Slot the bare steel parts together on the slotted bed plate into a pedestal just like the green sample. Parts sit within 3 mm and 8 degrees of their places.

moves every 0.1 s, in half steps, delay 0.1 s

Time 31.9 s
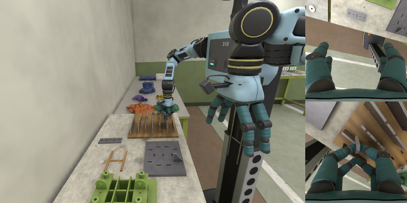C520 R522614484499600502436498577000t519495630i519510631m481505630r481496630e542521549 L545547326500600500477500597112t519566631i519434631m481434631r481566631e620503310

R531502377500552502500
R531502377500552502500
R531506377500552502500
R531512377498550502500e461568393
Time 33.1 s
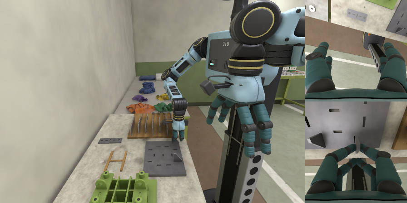C520 R533628435500600504500496600000t519495630i519510631m481505630r481496630e528551507 L546547326500600500477500597112t519566631i519434631m481434631r481566631e620503310

hold
hold
hold
hold
R502500504500502500500
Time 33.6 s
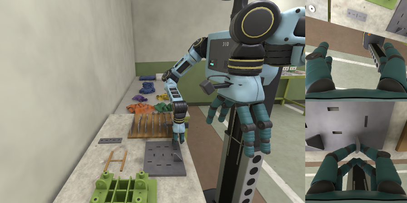C520 R533631435500600504501496600000t519495630i519510631m481505630r481496630e529553506 L545547326500600500477500597112t519566631i519434631m481434631r481566631e620503310

hold
R500500502502502500500
R500502500504502500500
R500504500506500500500
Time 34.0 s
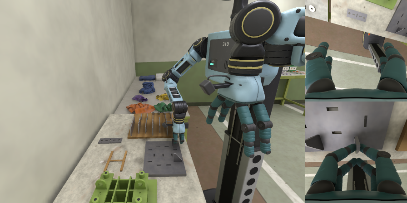C520 R533631435500600504502496600000t519495630i519510631m481505630r481496630e529553506 L546547326500600500477500597112t519566631i519434631m481434631r481566631e620503310

R502508500t500524485
R502510502
R502512502
R502512502
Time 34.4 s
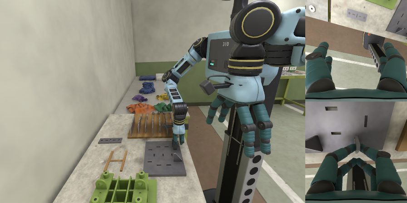C520 R533632435501600507502493600000t519495630i519510631m481505630r481496630e529553504 L545547326500600500477500597112t519566631i519434631m481434631r481566631e620503310

R502514504
R502514502
R502514502
R500512502
